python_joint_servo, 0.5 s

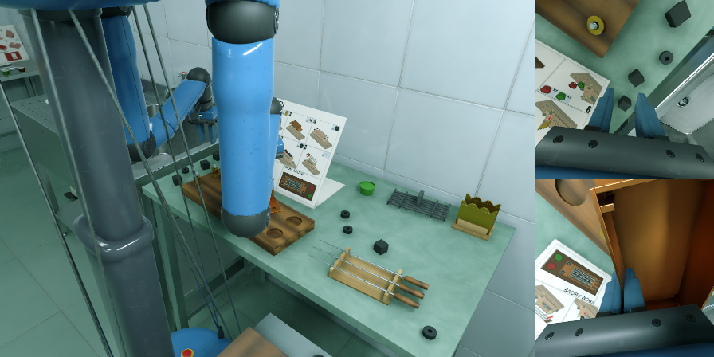R joints -33 -12 128 5 -102 -22, 336 -27 142, 15 20 -97, -83 55 -1, 7. L joints 14 -5 120 -1 -109 8, 402 300 130, 10 4 -99, -38 92 0, 33. Torso joints 830. Base. Camera -388 -679 704, 65 57 -51, 66 -75 0
right.servo_j([-0.576, -0.205, 2.230, 0.089, -1.785, -0.381])
right.gripper.move(0.007)
left.servo_j([0.248, -0.084, 2.096, -0.016, -1.907, 0.138])
left.gripper.move(0.033)
torso.move(0.830)
base.move(0.000, 0.000, 0.000)

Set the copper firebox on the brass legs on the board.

right.servo_j([-0.684, -0.040, 2.030, 0.160, -1.785, -0.628])
right.gripper.move(0.000)
left.servo_j([0.248, -0.086, 2.097, -0.015, -1.906, 0.137])
